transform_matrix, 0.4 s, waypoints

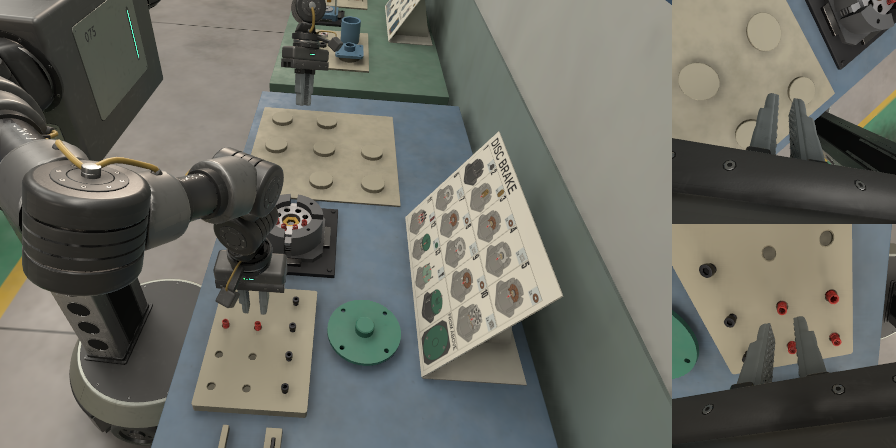R 440 -315 82, 0 0 -100, -100 -5 0, 20. L 450 226 187, 2 -44 -90, -69 -66 30, 12. Base. Camera 583 -790 769, -2 72 -70, 99 9 6
right matrix: 0.050 -0.999 -0.002 0.440 -0.999 -0.050 0.005 -0.315 -0.005 0.001 -1.000 0.082; gripper: 0.020
left matrix: 0.725 -0.688 0.020 0.450 -0.613 -0.659 -0.436 0.226 0.313 0.304 -0.900 0.187; gripper: 0.012
base: 0.000 0.000 0.000

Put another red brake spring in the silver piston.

right matrix: 0.049 -0.999 -0.001 0.442 -0.999 -0.049 0.000 -0.316 0.000 0.001 -1.000 0.037
left matrix: 0.726 -0.688 0.019 0.451 -0.613 -0.659 -0.437 0.228 0.313 0.305 -0.899 0.187
